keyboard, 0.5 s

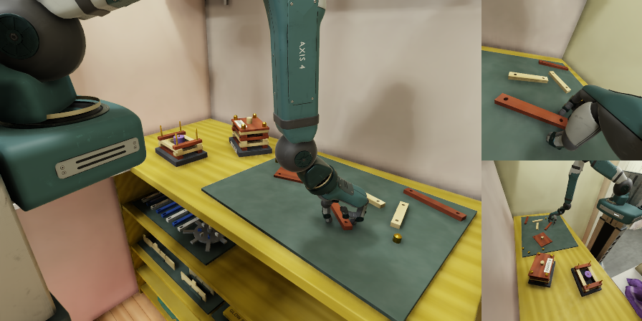R 226 398 534, 6 96 28, 99 -2 -16, 24, tips 15 20 124, 15 73 125, 7 44 74. Base. Camera 424, 0 42 91, 100 1 0

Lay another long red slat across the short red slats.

> a28 w1 i7 e7 l1
